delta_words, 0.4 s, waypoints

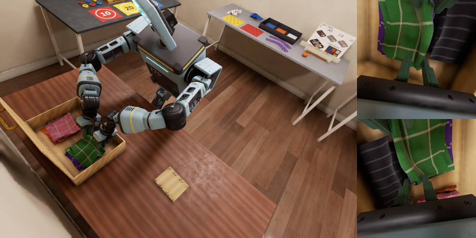R -328 945 594, -16 94 -30, -61 -33 -72, 26. L -242 947 530, -28 94 -19, 61 33 72, 26. Base. Camera 1005, 15 76 63, 98 -19 0

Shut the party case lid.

R right 13 up 100 away 14 tipright 1 L right 8 up 102 away 9 tipaway 1 tipright 1 B500500500
